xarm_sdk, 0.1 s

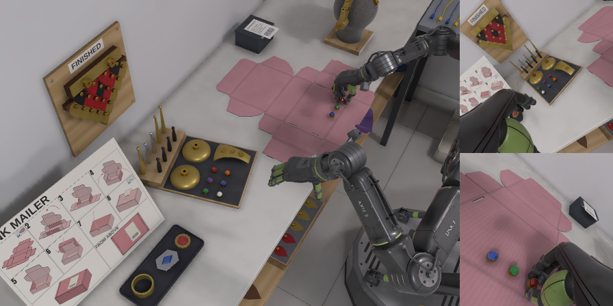R 484 -114 18, -1 1 -100, 100 0 -1, 11, tips 15 31 125, 22 57 126, 4 56 125, -12 50 122, -28 52 109. L 395 442 218, 0 0 -100, -100 0 0, 96, tips 15 12 123, 21 -106 124, 4 -106 125, -13 -107 122, -28 -104 102. Base. Camera 147 1163 1262, 34 -54 -77, -85 -53 0
right.set_servo_cartesian([483.9, -114.4, 18.2, -179.6, -0.3, 89.7])
right.set_gripper_position(94)
right.move_thumb(14.6, 30.7, 125.2)
right.move_index(21.5, 57.0, 126.0)
right.move_middle(3.9, 55.7, 125.0)
right.move_ring(-12.4, 50.5, 122.0)
right.move_little(-28.1, 52.0, 109.4)
left.set_servo_cartesian([394.6, 442.1, 218.3, 180.0, -0.1, -90.0])
left.set_gripper_position(850)
left.move_thumb(15.0, 12.0, 123.1)
left.move_index(21.1, -105.6, 124.2)
left.move_middle(3.9, -106.2, 125.3)
left.move_ring(-12.6, -106.9, 121.5)
left.move_little(-28.1, -104.4, 102.2)
base.move(0.0, 0.0, 0.0)

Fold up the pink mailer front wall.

right.set_servo_cartesian([485.2, -114.5, 27.3, -179.8, -0.2, 89.7])
right.set_gripper_position(0)
right.move_thumb(15.6, 43.9, 121.7)
right.move_index(20.5, 50.0, 124.0)
right.move_middle(4.0, 53.3, 124.5)
right.move_ring(-12.4, 50.4, 122.0)
right.move_little(-28.0, 51.9, 109.4)
left.set_servo_cartesian([395.7, 442.0, 217.9, 180.0, -0.1, -90.0])
base.move(0.0, -0.1, 0.0)
